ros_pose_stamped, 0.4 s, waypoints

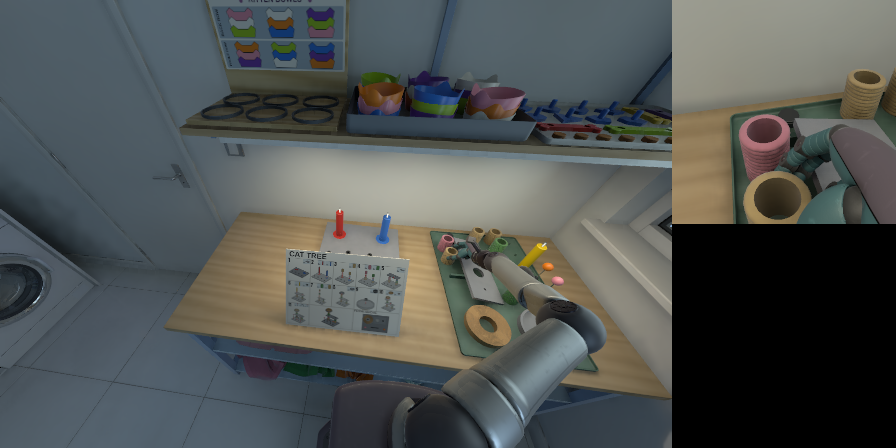R 726 -288 63, 30 51 -81, 86 -50 0, 44, tips 15 16 124, 23 75 125, 6 76 125, -9 40 59, -21 40 53. Base. Camera 25 160 861, 72 8 -69, 11 -99 0
pose: {position: {x: 0.7261, y: -0.2882, z: 0.0629}, orientation: {x: -0.824, y: -0.474, z: -0.270, w: 0.153}}
gripper: {position: 0.0439}
thumb: {thumb_x: 0.0150, thumb_y: 0.0165, thumb_z: 0.1243}
index: {index_x: 0.0234, index_y: 0.0751, index_z: 0.1251}
middle: {middle_x: 0.0063, middle_y: 0.0757, middle_z: 0.1250}
ring: {ring_x: -0.0094, ring_y: 0.0402, ring_z: 0.0587}
little: {little_x: -0.0211, little_y: 0.0398, little_z: 0.0533}
base: {forward: 0.0000, left: 0.0000, turn_left: 0.000}

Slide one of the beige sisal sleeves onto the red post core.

pose: {position: {x: 0.7258, y: -0.2858, z: 0.0793}, orientation: {x: -0.824, y: -0.474, z: -0.270, w: 0.153}}
gripper: {position: 0.0313}
thumb: {thumb_x: 0.0150, thumb_y: 0.0207, thumb_z: 0.1238}
index: {index_x: 0.0235, index_y: 0.0727, index_z: 0.1252}
middle: {middle_x: 0.0063, middle_y: 0.0732, middle_z: 0.1251}
ring: {ring_x: -0.0104, ring_y: 0.0421, ring_z: 0.0574}
little: {little_x: -0.0210, little_y: 0.0407, little_z: 0.0520}
base: {forward: -0.0001, left: -0.0001, turn_left: 0.000}
